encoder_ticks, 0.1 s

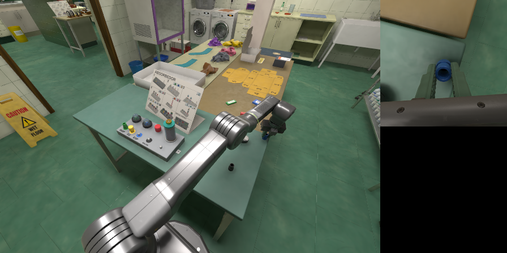R joints 99 84 10 7 77 -36, -108 -803 30, 9 -19 -98, -90 -43 0, 21. Torso joints 472. Base. Head -52 45. Camera -122 -69 696, 44 -55 -71, -79 -62 0
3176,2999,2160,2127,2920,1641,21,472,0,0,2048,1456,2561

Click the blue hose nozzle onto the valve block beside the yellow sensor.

3168,2951,2223,2127,2903,1644,0,472,0,0,2048,1456,2561
